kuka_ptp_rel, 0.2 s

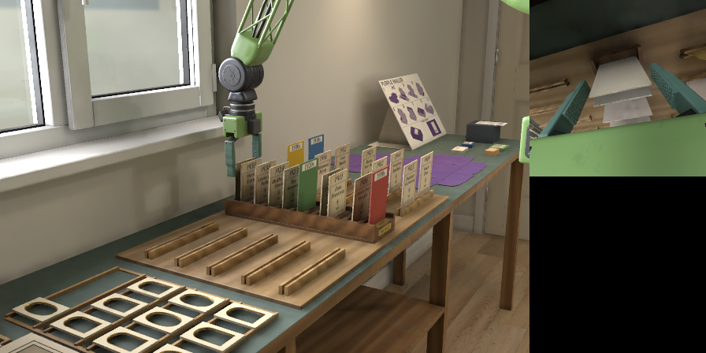R joints -14 59 93 -2 28 3, 906 214 128, 1 -1 -100, 22 -97 1, 104. Torso joints 816. Camera -266 1244 489, 71 -66 -24, -69 -73 -2

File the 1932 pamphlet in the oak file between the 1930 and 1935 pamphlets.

PTP_REL {A1 -0.01, A2 -0.25, A3 0.08, A4 -0.01, A5 0.17, A6 0.02}
